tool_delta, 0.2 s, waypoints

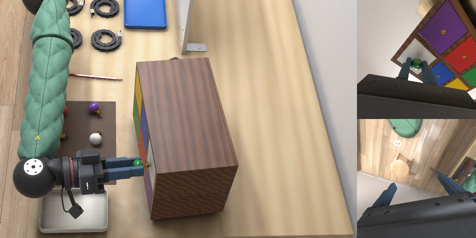R -582 822 759, 0 100 0, 79 0 61, 110. L 21 1057 663, 98 0 18, -16 48 86, 29. Camera 1222, 8 80 60, 99 -10 0

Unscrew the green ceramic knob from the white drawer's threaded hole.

R500500500500500500500 L501500502500500549515
